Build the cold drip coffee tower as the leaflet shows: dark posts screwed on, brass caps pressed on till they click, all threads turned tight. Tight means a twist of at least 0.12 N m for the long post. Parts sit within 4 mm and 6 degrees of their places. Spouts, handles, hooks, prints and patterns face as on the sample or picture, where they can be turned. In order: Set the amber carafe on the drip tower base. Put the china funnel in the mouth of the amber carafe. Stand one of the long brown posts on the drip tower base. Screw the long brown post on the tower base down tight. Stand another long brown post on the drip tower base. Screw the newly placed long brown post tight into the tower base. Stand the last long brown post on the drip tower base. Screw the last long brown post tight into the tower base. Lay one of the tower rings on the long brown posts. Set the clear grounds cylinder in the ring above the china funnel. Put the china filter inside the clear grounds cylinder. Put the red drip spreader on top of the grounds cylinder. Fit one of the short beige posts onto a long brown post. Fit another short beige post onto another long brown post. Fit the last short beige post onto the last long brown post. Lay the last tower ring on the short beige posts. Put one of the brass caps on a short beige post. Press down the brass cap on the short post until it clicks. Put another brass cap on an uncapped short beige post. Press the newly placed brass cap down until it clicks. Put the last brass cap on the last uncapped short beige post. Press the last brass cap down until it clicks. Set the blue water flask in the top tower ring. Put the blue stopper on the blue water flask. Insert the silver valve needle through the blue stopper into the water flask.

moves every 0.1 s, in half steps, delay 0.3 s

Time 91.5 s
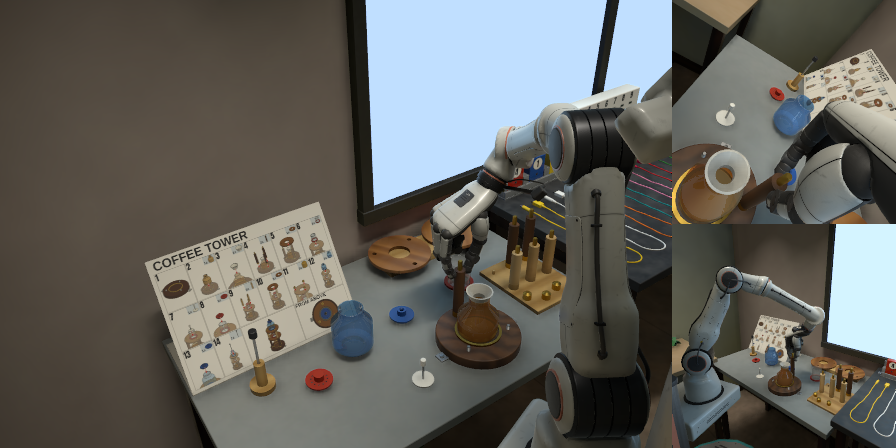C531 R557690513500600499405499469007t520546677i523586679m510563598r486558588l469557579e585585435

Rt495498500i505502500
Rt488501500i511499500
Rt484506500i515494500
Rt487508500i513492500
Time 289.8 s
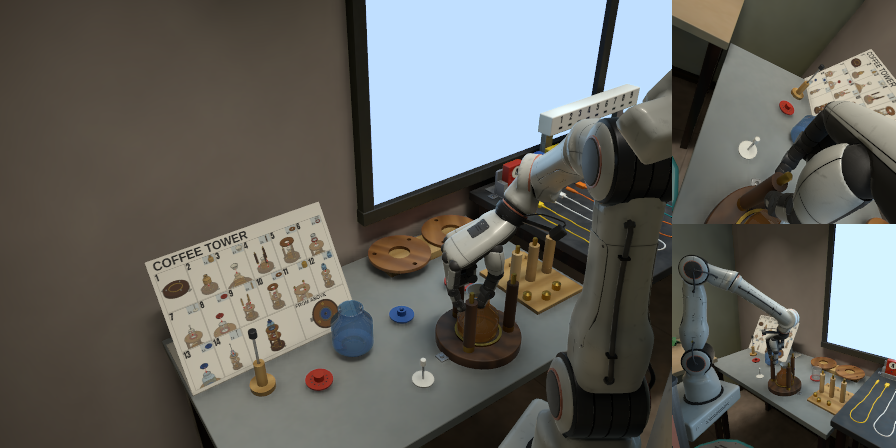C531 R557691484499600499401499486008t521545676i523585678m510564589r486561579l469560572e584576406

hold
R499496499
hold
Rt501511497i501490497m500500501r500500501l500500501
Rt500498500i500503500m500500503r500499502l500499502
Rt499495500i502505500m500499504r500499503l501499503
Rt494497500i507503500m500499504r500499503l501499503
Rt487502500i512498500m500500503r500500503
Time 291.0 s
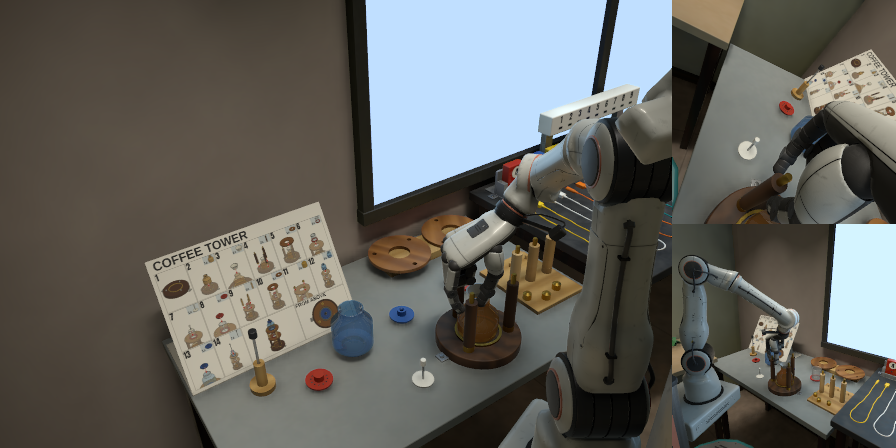C531 R557691484499600499401499486013t514541676i530588678m510563594r486560584l469558576e584576405

Rt512514498i492485495m500500501
Rt513508499i493488496m500500501
Rt513507499i495489496
Rt513508498i494489495m500500501r500500501l501500501
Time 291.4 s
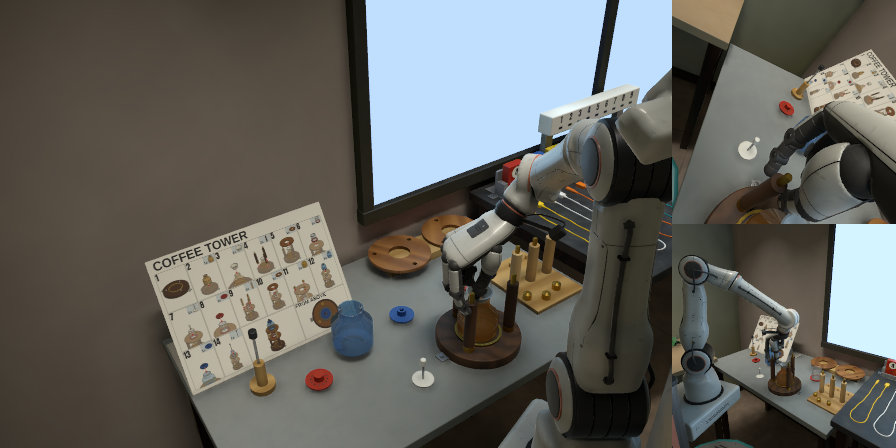C531 R557691484499600499401499486000t505553677i539578678m510563596r486559586l469558578e584576405

Rt513509497i494488495
Rt513510496i493488494
Rt514512495i494487494
Rt514514495i494486494
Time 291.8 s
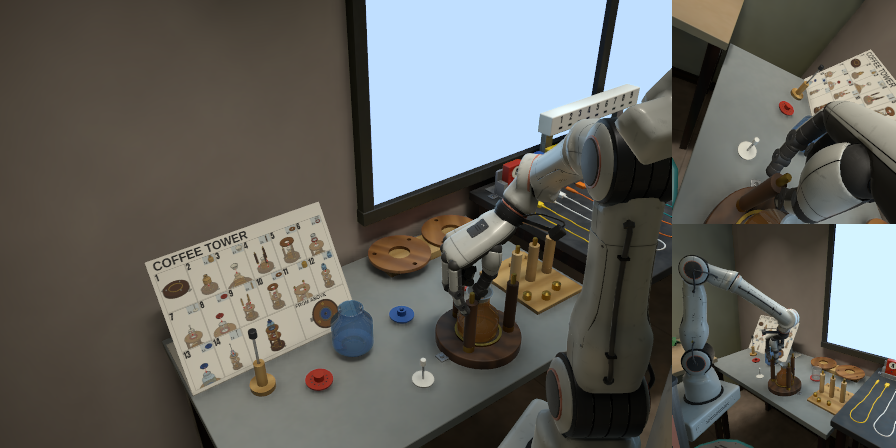C531 R557691484499600499401499486000t509551677i535580678m510563597r486559587l469558579e584576405

Rt513515495i496486495m500500501
hold
Rt505499500i498502500
Rt503496500i498505500
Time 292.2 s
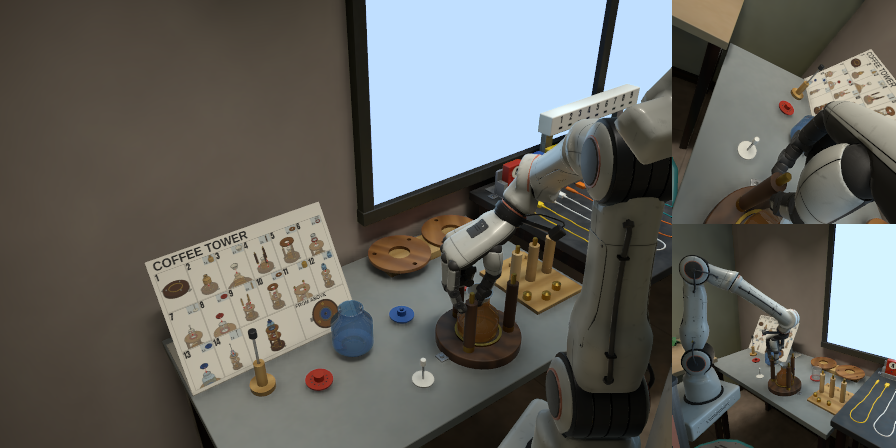C531 R557691485499600499401499486006t516546676i527583678m510563598r486559588l469558579e584576406

Rt502496500i498506500
Rt497498500i503503500
Rt489501500i510500500
Rt483506500i515495500
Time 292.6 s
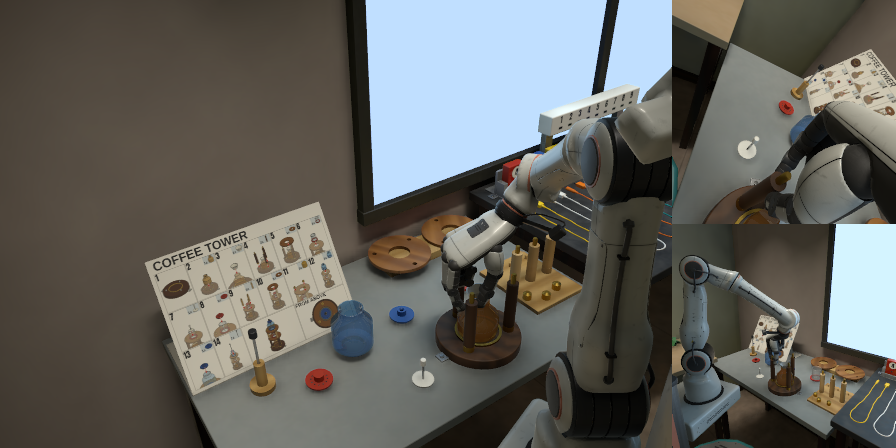C531 R557691485499600499401499486011t521543677i522586678m510563599r486559588l469558579e584576406

Rt484509500i514492500
Rt493510499i507491499
Rt504511499i499489498
Rt511514498i493486496
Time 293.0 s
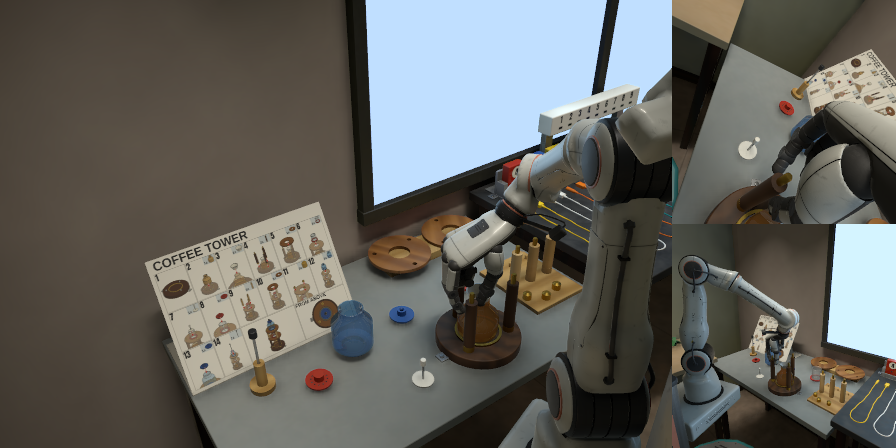C531 R557691484499600499401499486011t511543677i532587678m510563599r486559588l469558579e584576405

Rt511513498i492485495
R500500500t513507499i494489496
Ri494489496
Rt514508498i494489495
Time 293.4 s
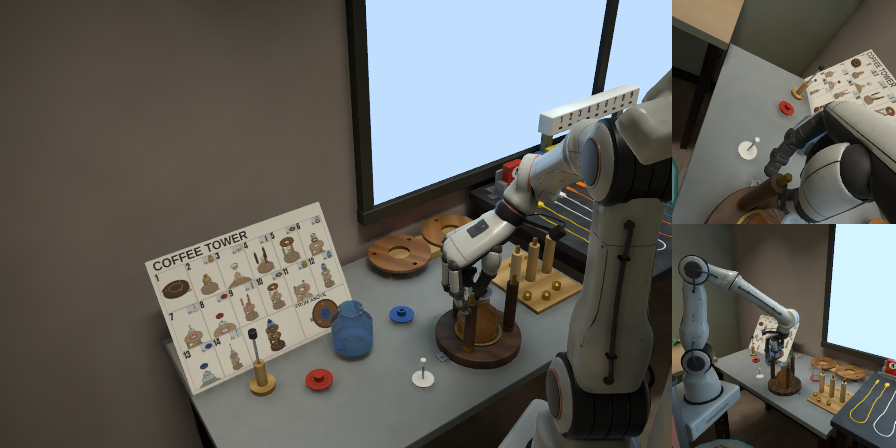C531 R557691484499600499401499486000t506554676i538578678m510563599r486559588l469558579e584576405

Rt514510497i493489495
Rt514511496i493488494
Rt515512495i494487494
Rt514514495i495486494
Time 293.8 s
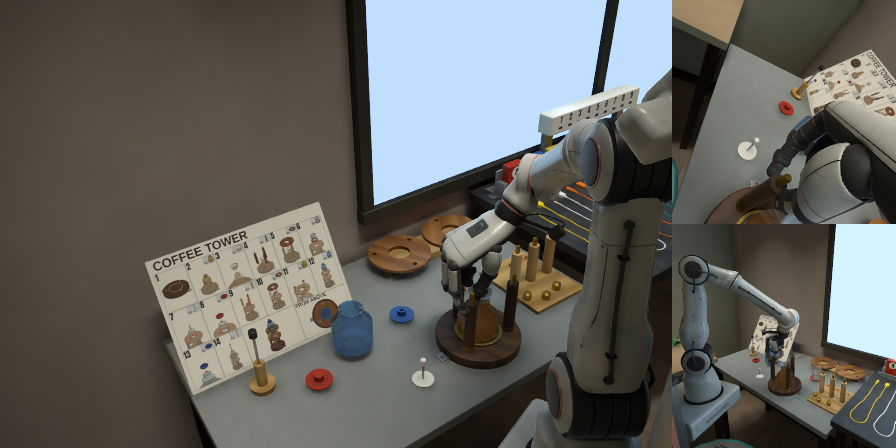C531 R557691484499600499401499486000t509550677i534580678m510563599r486559588l469558579e584576405

hold
Rt511516495i500486495
Rt504497500i499504501
Rt503495500i499506501
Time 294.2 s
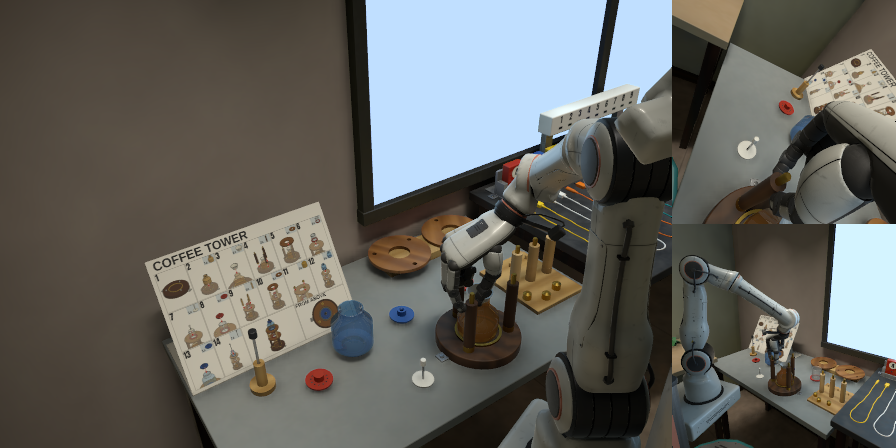C531 R557691485499600499401499486006t516546676i525583678m510563599r486559588l469558579e584576406

Rt500495500i500506500
Rt493499500i507502500
Rt486504500i514497500
Rt483509500i515492500
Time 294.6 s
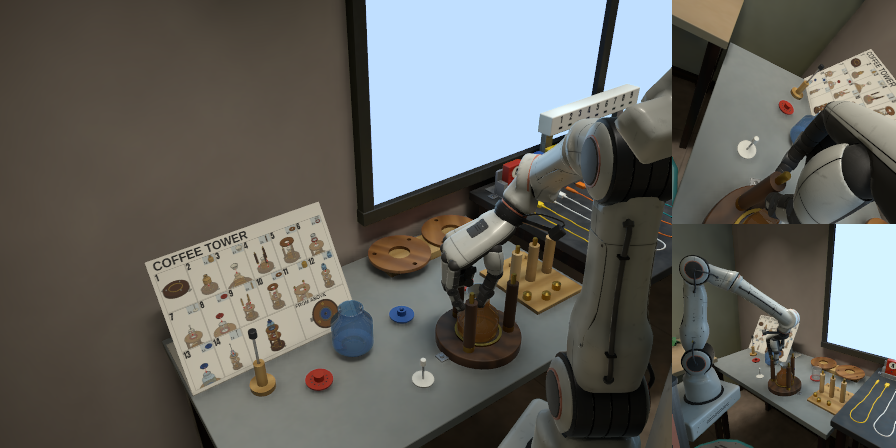C531 R557691485499600499401499486011t521542676i522586678m510563599r486559588l469558579e584576406

Rt489510500i510491500
Rt499511499i502490498
Rt509513499i495487497
Rt512514498i492485495
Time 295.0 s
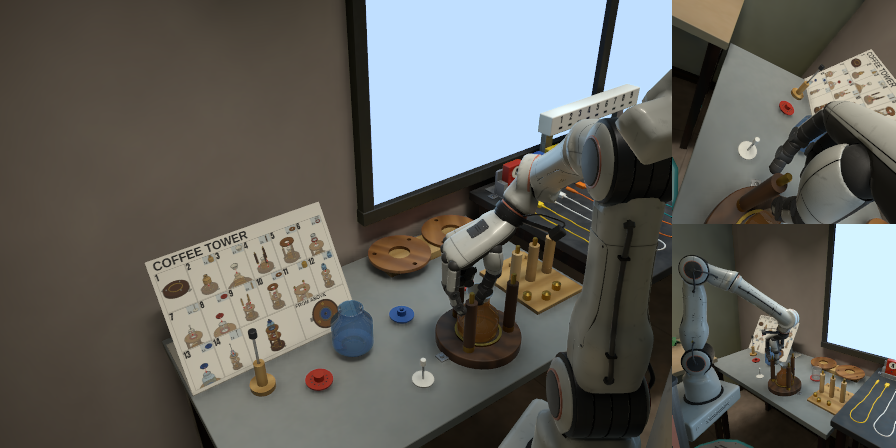C531 R557691484499600499401499486008t507544677i536585678m510563599r486559588l469558579e584576405

Rt512507499i493489496
Rt513507499
Rt513508498i494489495
Rt513509497i493489494
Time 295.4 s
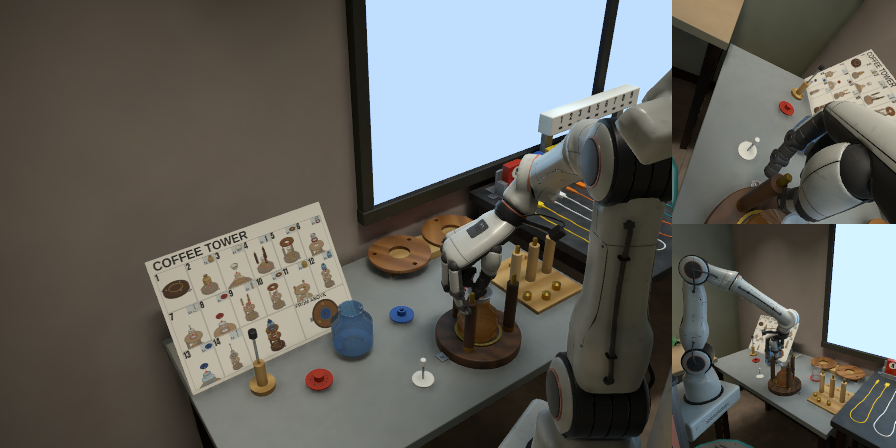C531 R557691484499600499401499486000t506554676i538578678m510563599r486559588l469558579e584576405

Rt514511496i493488494
Rt514512496i493487494
Rt514514495
Ri497486495
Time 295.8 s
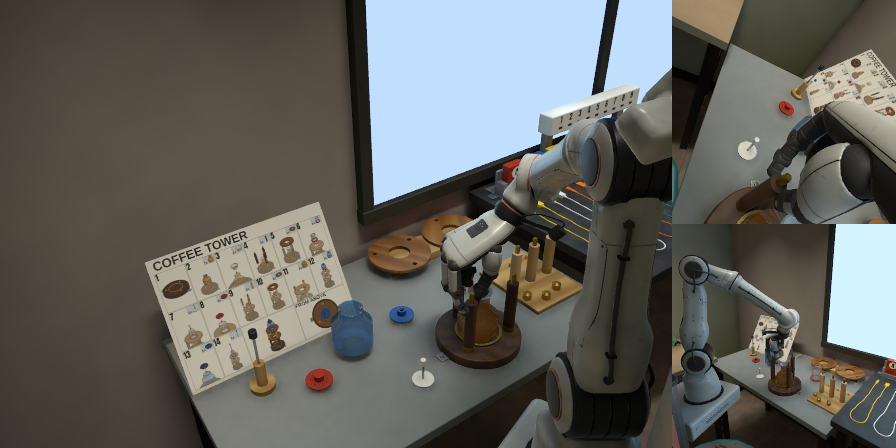C531 R557691484499600499401499486001t510550677i533581678m510563599r486559588l469558579e584576406

Rt511516495
Rt505499500i498502500
Rt504496500i498506500
Rt502496500
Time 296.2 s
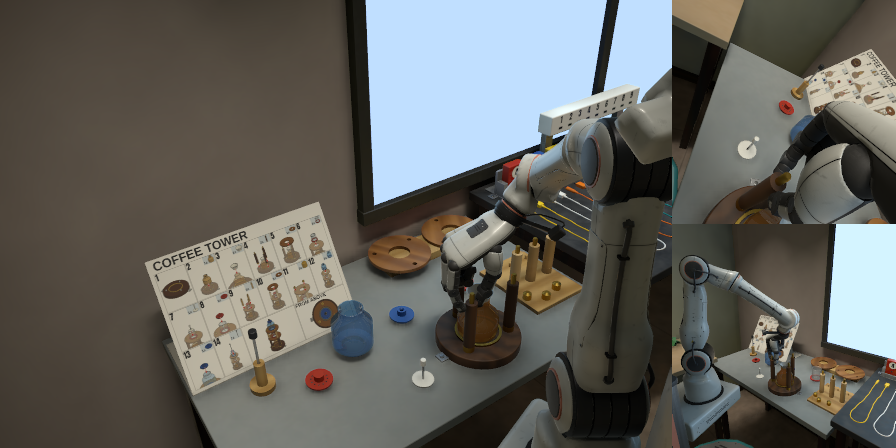C531 R557691485499600499401499486007t518545677i525583678m510563599r486559588l469558579e584576406

Rt496498500i504503500
Rt488502499i511499500
Rt483507500i515494500
Rt485509500i513492500
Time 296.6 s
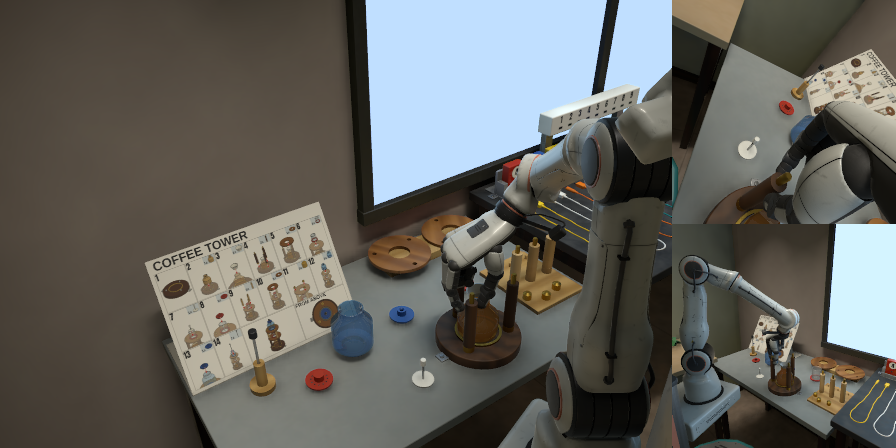C531 R557691484499600499401499486013t522541677i522588678m510563599r486559588l469558579e584576406

Rt495510500i506491499
Rt505512499i497488498
Rt512514498i493485496
Rt513508499i493488496
